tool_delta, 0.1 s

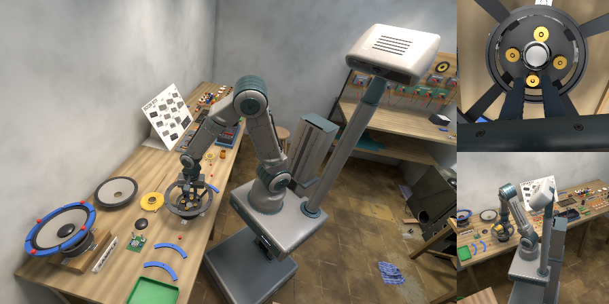R -91 767 638, 0 100 0, -100 0 -3, 20. Base. Camera 848, 6 62 79, 99 -10 0

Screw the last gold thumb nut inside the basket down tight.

R500499516500500494500 B500500500
